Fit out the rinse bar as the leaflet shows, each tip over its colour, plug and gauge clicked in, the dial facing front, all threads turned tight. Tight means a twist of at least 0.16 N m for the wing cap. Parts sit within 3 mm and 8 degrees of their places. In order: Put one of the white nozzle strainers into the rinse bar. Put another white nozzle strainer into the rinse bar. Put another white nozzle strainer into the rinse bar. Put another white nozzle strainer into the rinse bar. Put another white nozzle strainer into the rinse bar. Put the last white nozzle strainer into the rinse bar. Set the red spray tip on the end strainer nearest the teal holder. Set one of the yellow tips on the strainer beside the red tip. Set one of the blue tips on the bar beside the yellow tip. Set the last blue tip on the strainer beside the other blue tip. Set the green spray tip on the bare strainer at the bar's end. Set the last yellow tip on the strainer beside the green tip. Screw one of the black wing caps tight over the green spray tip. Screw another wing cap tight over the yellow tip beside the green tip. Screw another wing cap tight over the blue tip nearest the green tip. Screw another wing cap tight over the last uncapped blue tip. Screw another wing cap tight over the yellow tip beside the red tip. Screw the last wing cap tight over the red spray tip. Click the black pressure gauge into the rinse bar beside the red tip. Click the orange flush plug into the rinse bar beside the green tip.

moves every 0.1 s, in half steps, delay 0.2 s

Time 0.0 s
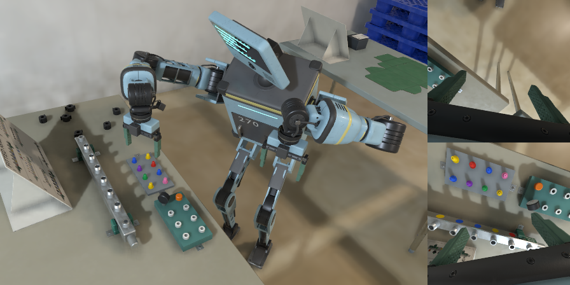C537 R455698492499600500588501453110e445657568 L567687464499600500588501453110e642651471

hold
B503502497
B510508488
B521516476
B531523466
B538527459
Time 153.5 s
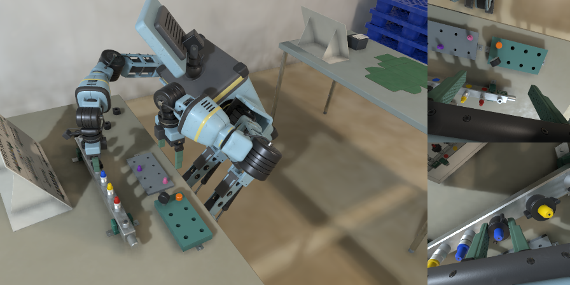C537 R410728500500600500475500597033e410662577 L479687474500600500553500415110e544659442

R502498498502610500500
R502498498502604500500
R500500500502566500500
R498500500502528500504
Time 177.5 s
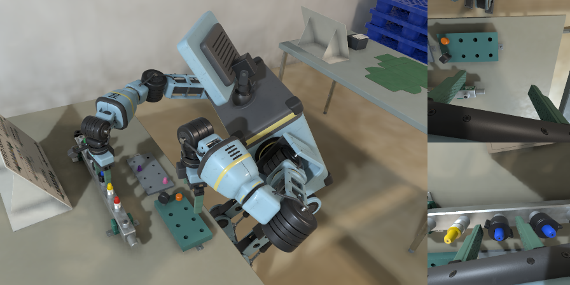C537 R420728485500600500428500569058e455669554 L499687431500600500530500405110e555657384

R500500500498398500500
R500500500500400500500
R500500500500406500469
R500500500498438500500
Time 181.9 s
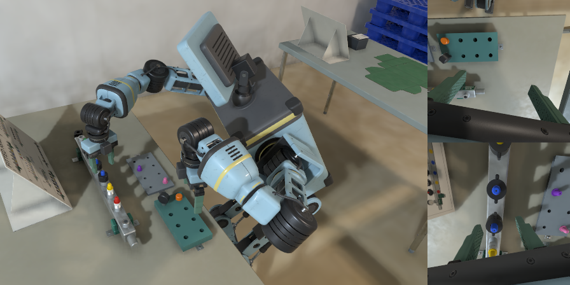C537 R419716491499600500559500581058e455661557 L499687431500600500530500405110e555658384

R485498617498418500500
R485504617500424500500
R485508617500426500500
R485514619500428500500
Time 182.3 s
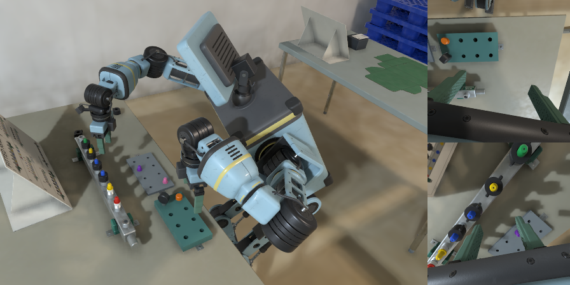C537 R415714515499600500501500600058e452658581 L499687431500600500530500405110e555658384

R485518619500432500500
R485518617500436500500
R485518617500436500500e526518587
R485520615500438500500e529516579
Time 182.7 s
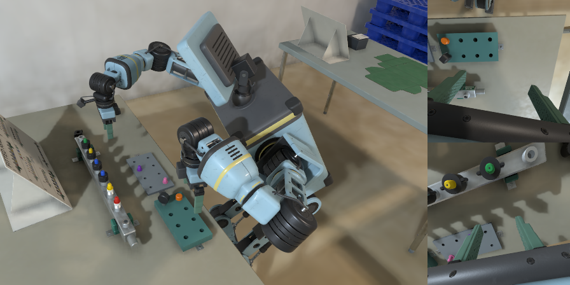C537 R412717541499600499451500587058e454662604 L499687431500600500530500405110e555658384

R487522615500442500500e530520573
R487526617502444500500e533524570
R485526617500444500500e535526566
R485526615500446500500e534526558
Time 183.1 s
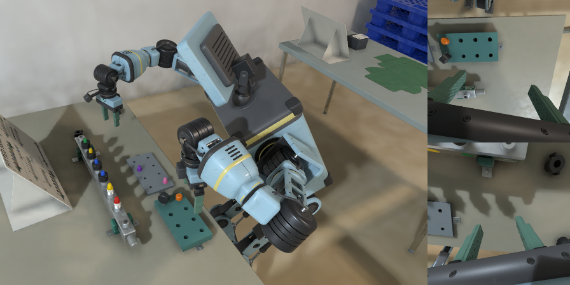C537 R409722566500600500418500558058e460666622 L499687431500600500530500405110e555658384

R485528613500448500500e535524552
R485530615500448500500e534520546
R485530615500450500500
R487532613500452500500
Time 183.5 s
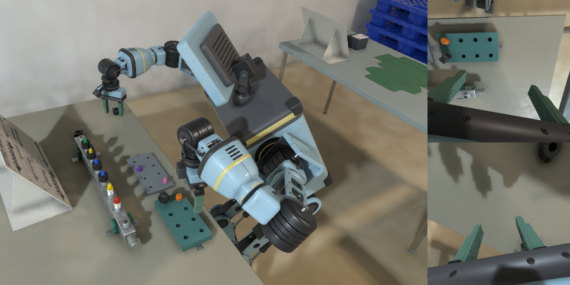C537 R406727588500600500404500526058e467672635 L499687431500600500530500405110e555658384

R486536611500452500500
R487536597500454502500
R492534574500456502500
R494524545500468502500
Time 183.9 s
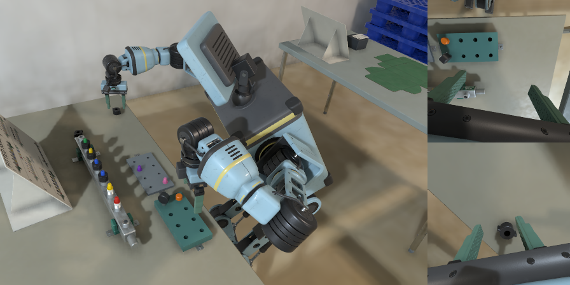C537 R402735615500600499401500486058e474676642 L499687431500600500530500405110e555658384

R496510519502484500500
hold
hold
hold
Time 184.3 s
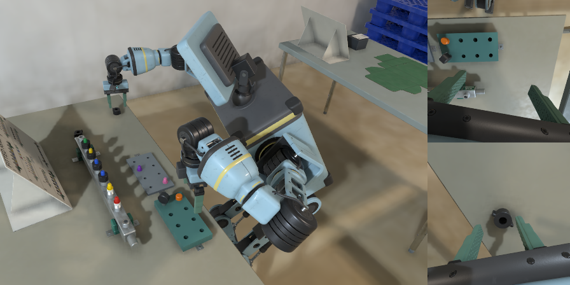C537 R401739623500600500406500467058e475679644 L499687431500600500530500405110e555658384

R496510497500502500500
R489520495500504500500
R492528497500504500500
R496530499
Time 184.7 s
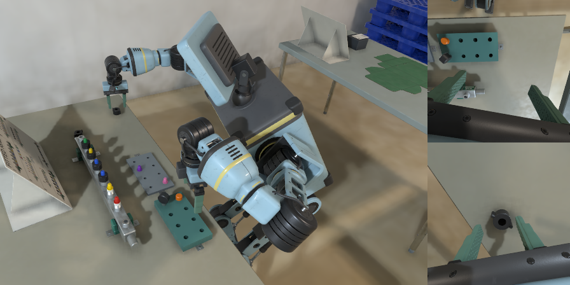C537 R400740623500600500405500468058e475679644 L499687431500600500530500405110e555658384

R500526500
R500518500
R500510500
hold
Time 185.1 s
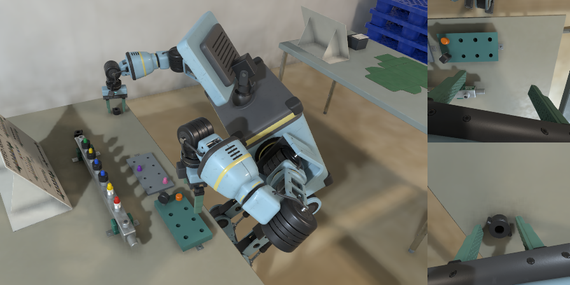C537 R399746622500600500405500469058e473680643 L499687431500600500530500405110e555658384

hold
R500500500500500500468
hold
hold
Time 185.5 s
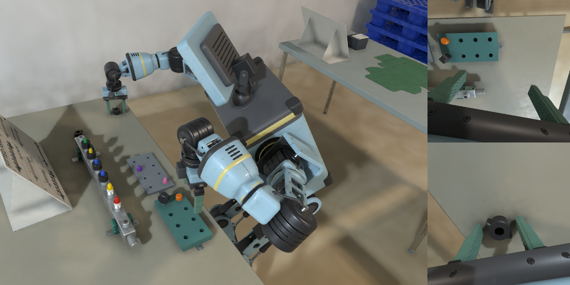C537 R399747622500600500405500469058e473681643 L499687431500600500530500405110e555658384

hold
hold
hold
R500496500
R500476500
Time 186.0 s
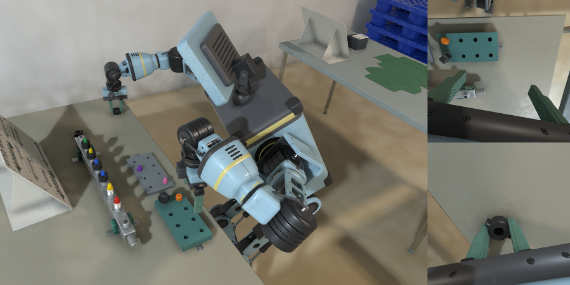C537 R399747622500600500405500469033e473681642 L499687431500600500530500405110e555658384

R500454500e504482503
R500444500e504478503
R500446500e502482500
R500466500e502486498
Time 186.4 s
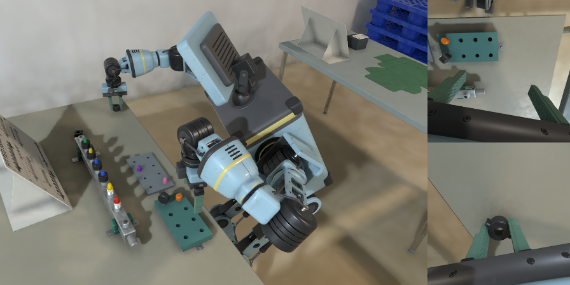C537 R399740622500600500405500469033e474679643 L499687431500600500530500405110e555658384

Re502494500
hold
hold
B500500501
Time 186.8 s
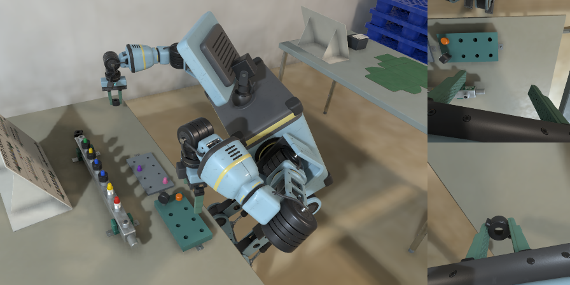C537 R399734622500600500405500469033e474676643 L499687431500600500530500405110e555658384

B503501510
B508502527
B512503545
B515505557
R500500498 B516505561
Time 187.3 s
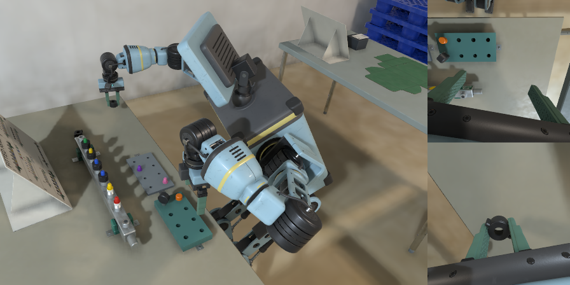C537 R395734616500600500406500466033e469676639 L502687428500600500533500406110e559658383

B515505556
B512504544
B507502527
hold
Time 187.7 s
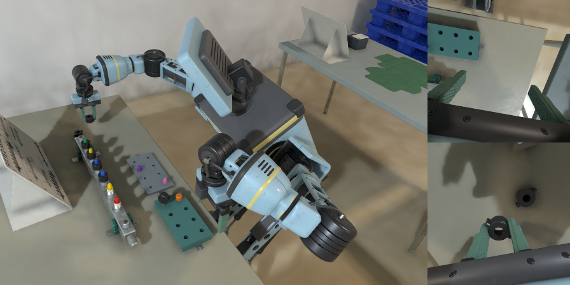C537 R377734580500600500413500450033e446676616 L514687414500600500549500413110e578658380

hold
hold
hold
hold
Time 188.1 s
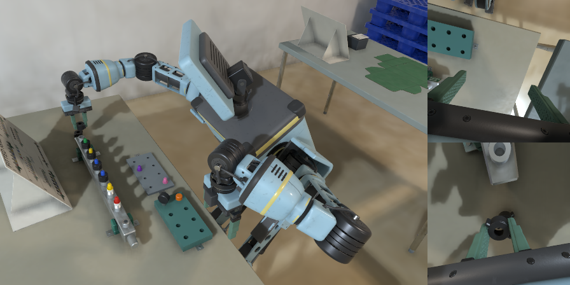C537 R373734570500600500416500446033e440676609 L518687410500600500553500415110e584658379

R505478491500482500500
R512454480500464500500
R524438454500450500500
R537436429500442500500
